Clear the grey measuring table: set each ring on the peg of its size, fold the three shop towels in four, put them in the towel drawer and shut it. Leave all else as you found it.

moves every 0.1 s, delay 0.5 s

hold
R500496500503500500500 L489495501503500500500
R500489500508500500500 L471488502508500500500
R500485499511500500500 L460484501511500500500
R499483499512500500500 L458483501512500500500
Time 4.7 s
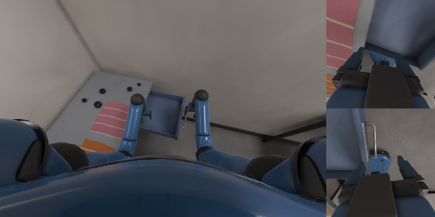C560 R554685343500600500600500494094e555650266 L464686335500600500600500495094e450652261

R499488499509500500500 L469487501509500501500
R500495500504500500500 L487494501504500501500
hold
R501501501
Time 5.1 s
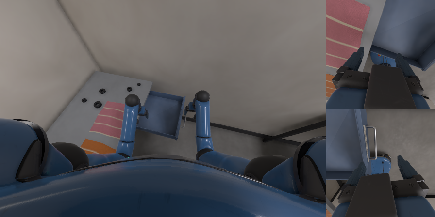C560 R554682342500600508600501494094e555651263 L456682336500600508600500495094e448653258

hold
hold
hold
R499500499 L500499499
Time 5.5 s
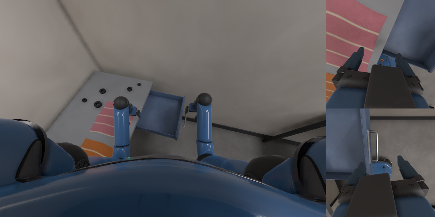C560 R555678343500598519600501495094e555652259 L446678337500598518600501495094e447653253

R499500499
hold
hold
hold
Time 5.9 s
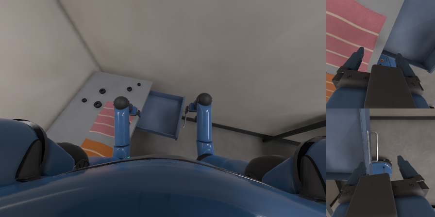C560 R555678343500598518600501495094e555652258 L446678337500598518600501495094e447653253

B500500502
B500500507
B500500515
B499500523
B499500530
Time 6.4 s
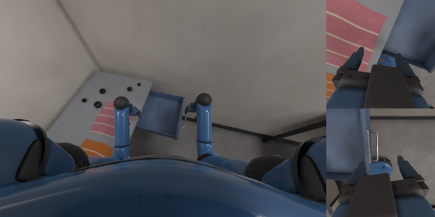C560 R554678342500598518600501495094e555652258 L446678336500598518600501495094e447653253

L499500499 B499500536
B500500543
B499501550
B499501556
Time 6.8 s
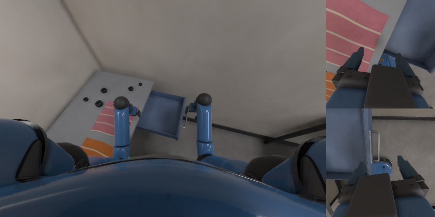C560 R554678342500598518600501495094e555652258 L446678336500598518600501495094e447653253

B499500561
B499500566
B498500570
B498500573
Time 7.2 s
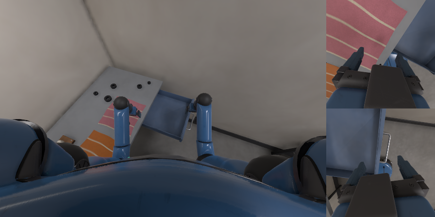C560 R554678342500598518600501495094e555652258 L446678336500598518600501495094e447653253

B499500576
B499501579
B498501581
B498501582
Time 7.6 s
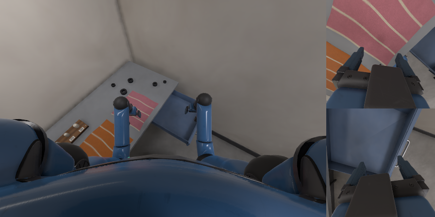C560 R554678342500598518600501495094e555652258 L446678336500598518600501495094e447653253

B499500582
B499500582
R501500500 B498500581
B498500579
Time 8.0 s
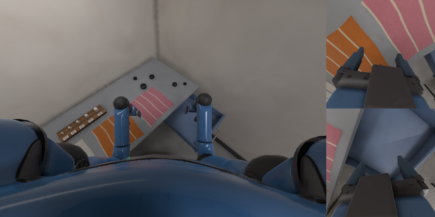C560 R554678342500598518600501495094e555652258 L446678336500598518600501495094e447653253

B499500577
B499501573
B499501570
B498500566
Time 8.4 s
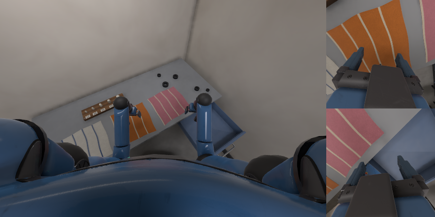C560 R554678342500598518600501495094e555652258 L446678336500598518600501495094e447653253

B499500561
B499500555
B499500549
B499500543
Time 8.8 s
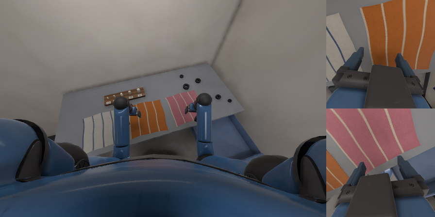C560 R554678342500598518600501495094e555652258 L446678336500598518600501495094e447653253

B500501537
B499501530
B499500522
B500500515
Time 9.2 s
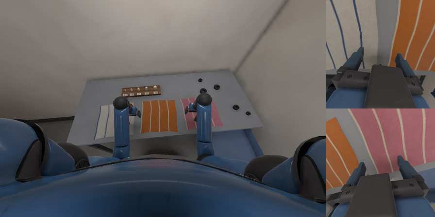C560 R554678342500598518600501495094e555652258 L446678336500598518600501495094e447653253

B500500508
hold
hold
hold
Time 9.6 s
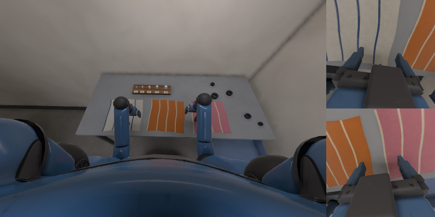C560 R554678342500598518600501495094e555652258 L446678336500598518600501495094e447653253

hold
B502501500
B509505500
B517510500
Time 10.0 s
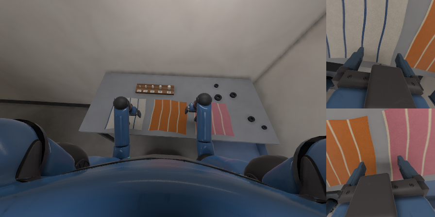C560 R554678342500598518600501495094e555652258 L446678336500598518600501495094e447653253

B524514500
B529517500
B533519499
B534519499
B532518500
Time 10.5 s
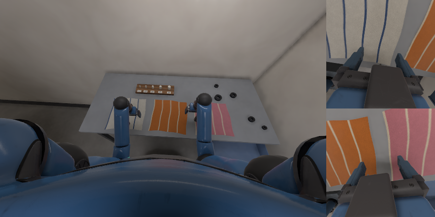C560 R554678343500598519600501495094e554652259 L446678337499598518600502495094e447653254

B528516500
B522513500
B515509500
B507504500
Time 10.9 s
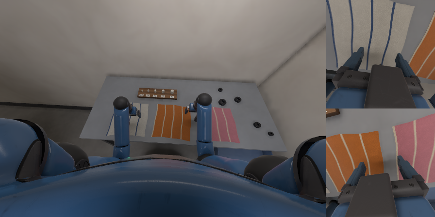C560 R554678342500598518600501495094e555652258 L446678336500598518600501495094e447653252

hold
hold
hold
hold
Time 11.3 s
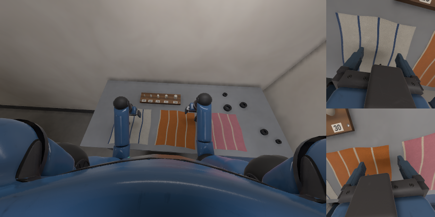C560 R554678342500598518600501495094e555652257 L446678336500598518600501495094e448653252

hold
hold
hold
hold
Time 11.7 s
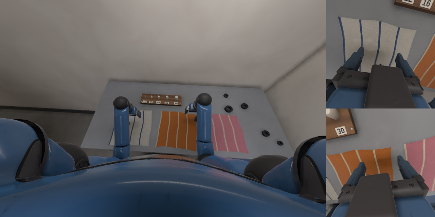C560 R554678342500598518600501495094e555652258 L446678336500598518600501495094e447653253

R523499494501505499477 L496499500500508502472
R546500489502510498500 L492499501500516503500
R554500486503513498500 L491499502500518504500
R554499486503513498500 L491499502500518504500
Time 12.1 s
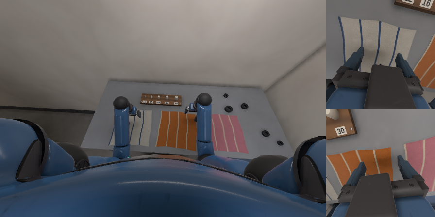C560 R554678342500598518600501495094e555652258 L446678336500598518600501495094e447653252

R554499486503512498500 L491500501499518504500
R554499487502512498500 L491500501499518504500
R554500487502513497500 L491499502500518504500
R554500486503513497500 L491499502500518504500
